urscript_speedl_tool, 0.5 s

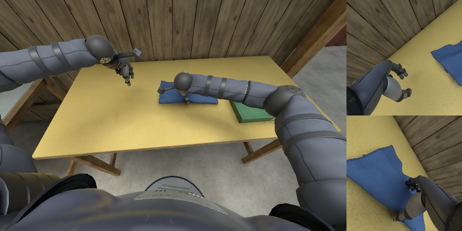R 76 492 471, 31 95 5, -8 -3 100, 84, tips 15 -3 125, 21 96 125, 4 97 125, -13 97 122, -27 94 107. L -210 380 467, 0 100 0, 8 0 -100, 34, tips 15 -22 125, 24 -72 125, 6 -72 125, -10 -40 66, -21 -39 59. Base. Camera 1314, 0 83 56, 100 0 0

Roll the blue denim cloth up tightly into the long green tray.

speedl(in_tool([-0.029, 0.002, -0.091, 0.00, 0.00, 0.00]), a=5) # right
rq_move(31) # right
set_thumb([0.000, 0.000, 0.000]) # right
set_index([0.000, 0.000, 0.000]) # right
set_middle([0.000, 0.000, 0.000]) # right
set_ring([0.000, 0.000, 0.000]) # right
set_little([0.000, 0.000, 0.000]) # right
speedl(in_tool([0.000, 0.000, 0.000, 0.00, 0.00, 0.00]), a=5) # left
rq_move(163) # left
set_thumb([0.000, 0.000, 0.000]) # left
set_index([0.000, 0.000, 0.000]) # left
set_middle([0.000, 0.000, 0.000]) # left
set_ring([0.000, 0.000, 0.000]) # left
set_little([0.000, 0.000, 0.000]) # left
set_base([0.000, 0.000, 0.000])
